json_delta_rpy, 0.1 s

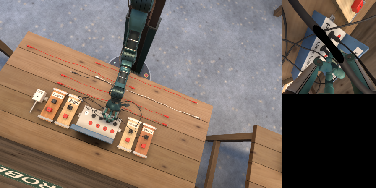R 607 40 88, 75 -2 -66, 66 1 75, 16, tips 0 29 107, 8 5 150, -8 5 150. Base. Camera 728 119 1194, -31 5 -95, -34 93 16

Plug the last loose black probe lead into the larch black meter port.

{"arm": {"position": {"x": 0.4, "y": 0.0, "z": -2.3}, "grip": 0.00}}
